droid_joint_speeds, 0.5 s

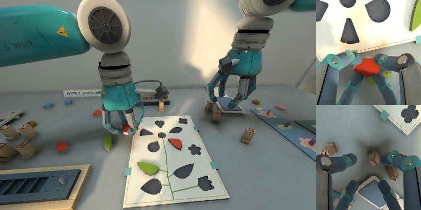R joints 60 62 -62 117 -101 88 -99, 403 -253 100, 1 0 -100, 97 -25 1, 46, tips 0 -30 123, 30 0 123, 0 29 123, -30 0 123. L joints 64 20 -65 96 -115 96 -73, 391 22 50, 0 0 -100, -91 -42 0, 25, tips 0 20 123, 21 0 123, 0 -19 123, -18 0 123. Torso joints 447. Base. Head -10 33. Camera 164 -16 260, 82 -15 -55, -18 -98 0

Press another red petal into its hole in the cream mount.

[0.00, 0.00, 0.00, 0.00, 0.00, 0.00, 0.00, 0.63, 0.000, 0.000, 0.000, 0.000, 0.000, 0.000, 0.000, 0.000, 0.000, 0.000, 0.000, 0.000, 0.12, -0.30, -0.21, -0.16, 0.01, -0.12, -0.69, 0.92, 0.000, 0.000, 0.000, 0.000, 0.000, 0.000, 0.000, 0.000, 0.000, 0.000, 0.000, 0.000, 0.000, 0.000, 0.000, 0.000, 0.00, 0.00]
